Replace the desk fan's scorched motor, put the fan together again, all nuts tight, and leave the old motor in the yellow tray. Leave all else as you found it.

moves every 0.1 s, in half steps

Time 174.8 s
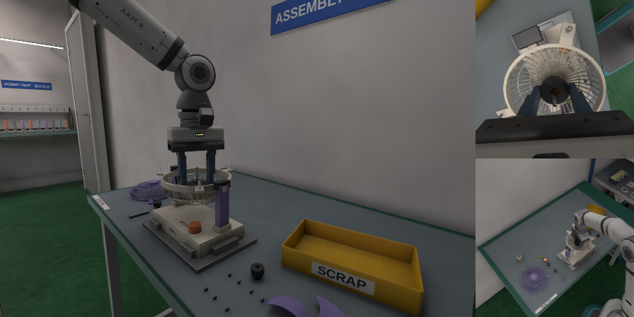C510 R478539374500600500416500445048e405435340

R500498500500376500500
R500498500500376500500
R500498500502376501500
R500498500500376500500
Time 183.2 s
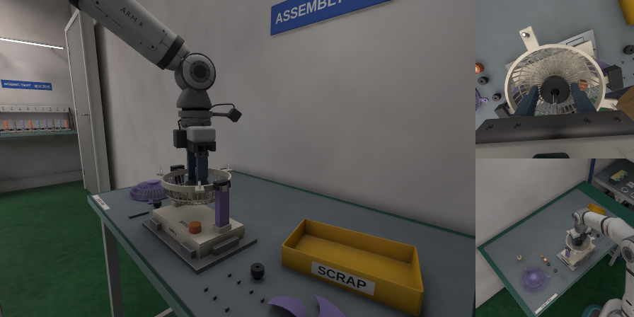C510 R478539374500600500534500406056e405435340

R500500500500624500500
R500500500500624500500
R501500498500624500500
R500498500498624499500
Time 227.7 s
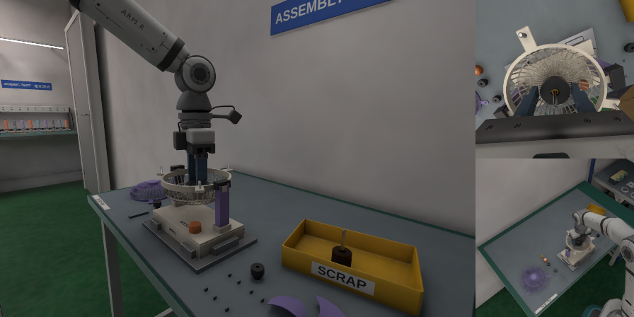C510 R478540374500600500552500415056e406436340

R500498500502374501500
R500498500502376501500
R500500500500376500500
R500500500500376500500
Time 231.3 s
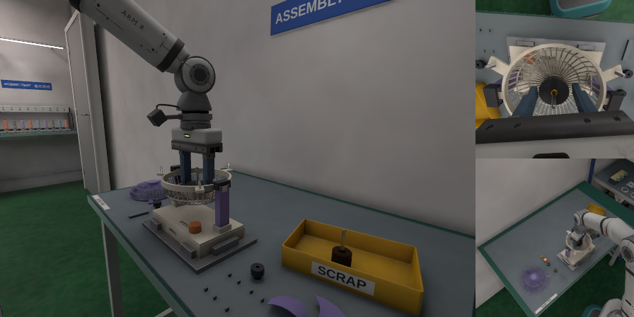C510 R478540374500600500416500555058e406436340

R501500498502378501500
R500498500500376500500
R500498500500376500500
R500500500500378500500
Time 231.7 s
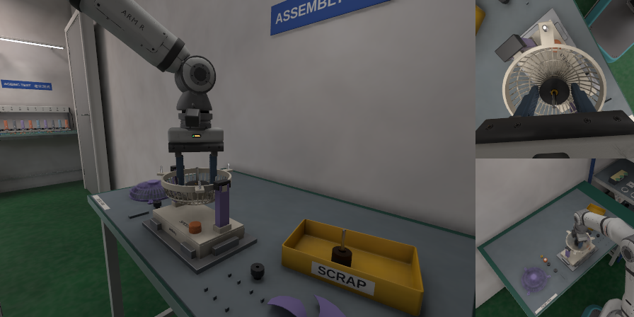C510 R478540374500600500405500470056e406436340

R500500500502378501500
R500500500502378501500
R500500500500378500500
R500500500500378500500
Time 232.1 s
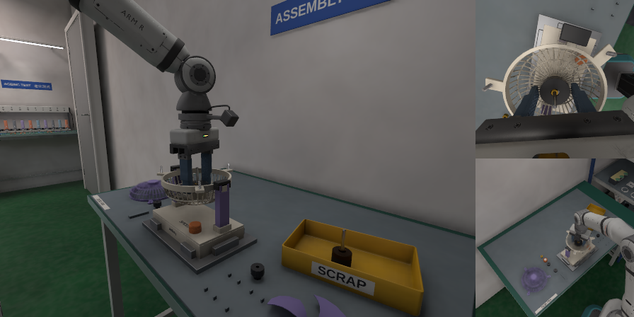C510 R478540374500600500463500407056e406436340

R500498500499378502500
R500500500499378502500
R500500500500376500500
R500500500502376501500
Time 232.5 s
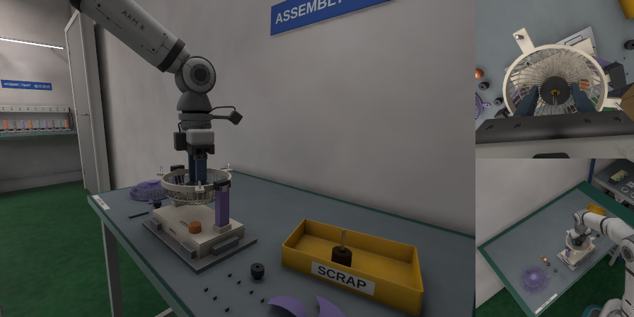C510 R478540374500600500549500413056e406436340

R500498500502378501500
R500500500500378500500
R498500499500378500500
R498500499500378500500
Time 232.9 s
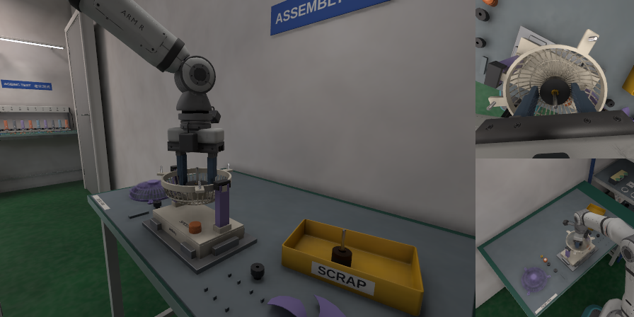C510 R478540374500600500598500482056e406436340

R500500500500378500500
R500500500500378500500
R500500500500378500500
R501500498500378500500
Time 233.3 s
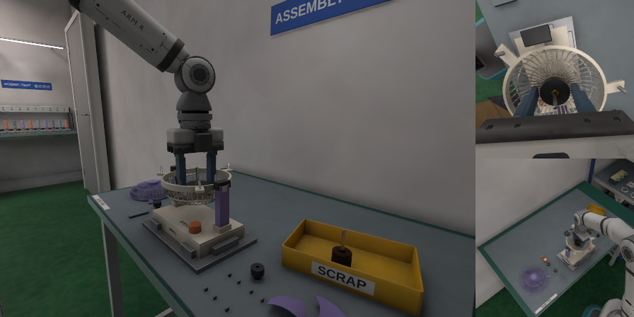C510 R478540374500600500576500565056e406436340

R500498500500376500500
R500498500499376502500
R500500500499386502500
R500500500502428501500
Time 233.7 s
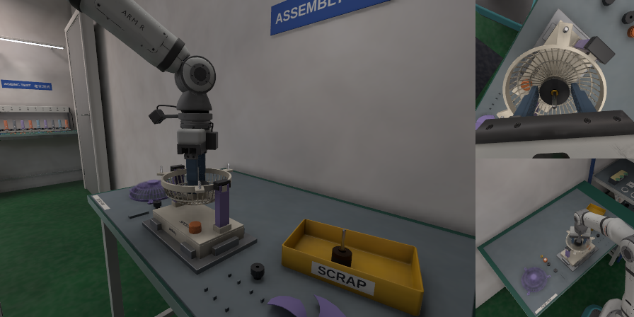C510 R478540374500600499500501600056e406436340

R500500500502472501500
hold
hold
R500500500500550500485
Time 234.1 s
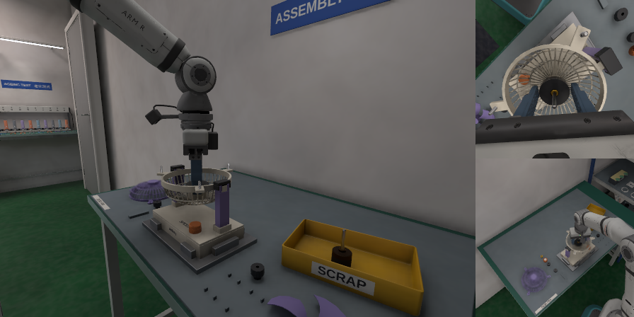C510 R478540374500600500487500599056e406436340

R500500500498600499500
R500500500498622499500
R500500500499624497500
R500498500501624498500
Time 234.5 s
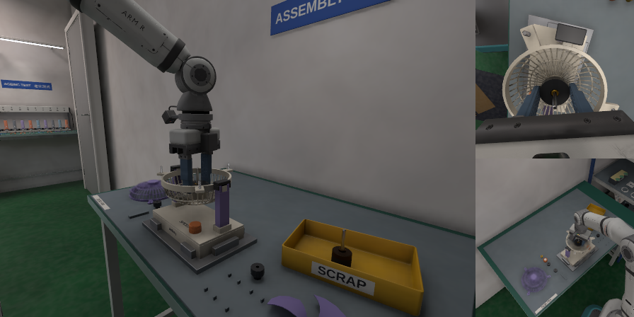C510 R478540374500600500561500579049e406436340

R500498500500624500500
R500498500500624500500
R500498500499626497500
R500500500498626499500
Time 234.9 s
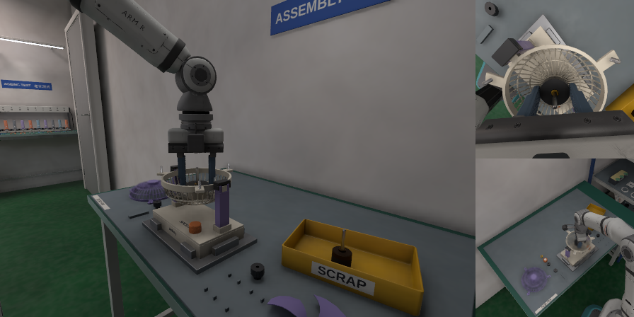C510 R478540374500600500600500501049e406436340

R500500500498618499500
R500500500499590497500
R498498499499562497500
R498498499498546499500
